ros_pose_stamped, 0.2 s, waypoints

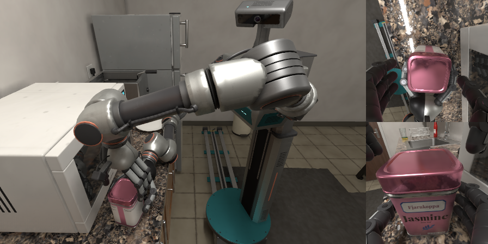R 643 321 46, 49 83 -27, 86 -50 0, 90, tips 0 -55 145, 23 53 147, 0 52 147, -23 52 147. L 644 331 133, 0 0 -100, 86 -51 0, 101, tips 0 61 145, 23 -57 147, 0 -57 147, -23 -57 147. Base. Camera 586 745 548, -22 -84 -49, -97 26 -1
right_pose: {position: {x: 0.6432, y: 0.3212, z: 0.0457}, orientation: {x: -0.691, y: -0.399, z: -0.523, w: 0.299}}
right_gripper: {position: 0.0902}
right_thumb: {thumb_x: 0.0000, thumb_y: -0.0555, thumb_z: 0.1450}
right_index: {index_x: 0.0230, index_y: 0.0525, index_z: 0.1470}
right_middle: {middle_x: 0.0000, middle_y: 0.0525, middle_z: 0.1470}
right_ring: {ring_x: -0.0230, ring_y: 0.0525, ring_z: 0.1470}
left_pose: {position: {x: 0.6438, y: 0.3313, z: 0.1326}, orientation: {x: -0.869, y: -0.495, z: 0.001, w: 0.000}}
left_gripper: {position: 0.1010}
left_thumb: {thumb_x: 0.0000, thumb_y: 0.0613, thumb_z: 0.1453}
left_index: {index_x: 0.0230, index_y: -0.0574, index_z: 0.1468}
left_middle: {middle_x: 0.0000, middle_y: -0.0574, middle_z: 0.1468}
left_ring: {ring_x: -0.0230, ring_y: -0.0574, ring_z: 0.1468}
base: {forward: 0.0000, left: 0.0000, turn_left: 0.000}

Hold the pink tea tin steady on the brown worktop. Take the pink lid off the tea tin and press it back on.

right_pose: {position: {x: 0.6441, y: 0.3204, z: 0.0459}, orientation: {x: -0.692, y: -0.397, z: -0.524, w: 0.298}}
right_gripper: {position: 0.0843}
right_thumb: {thumb_x: 0.0000, thumb_y: -0.0532, thumb_z: 0.1450}
right_index: {index_x: 0.0230, index_y: 0.0486, index_z: 0.1470}
right_middle: {middle_x: 0.0000, middle_y: 0.0486, middle_z: 0.1470}
right_ring: {ring_x: -0.0230, ring_y: 0.0486, ring_z: 0.1470}
left_pose: {position: {x: 0.6433, y: 0.3303, z: 0.1188}, orientation: {x: -0.869, y: -0.495, z: 0.000, w: -0.001}}
left_gripper: {position: 0.0950}
left_thumb: {thumb_x: 0.0000, thumb_y: 0.0583, thumb_z: 0.1453}
left_index: {index_x: 0.0230, index_y: -0.0535, index_z: 0.1468}
left_middle: {middle_x: 0.0000, middle_y: -0.0535, middle_z: 0.1468}
left_ring: {ring_x: -0.0230, ring_y: -0.0535, ring_z: 0.1468}
base: {forward: 0.0000, left: -0.0001, turn_left: 0.000}
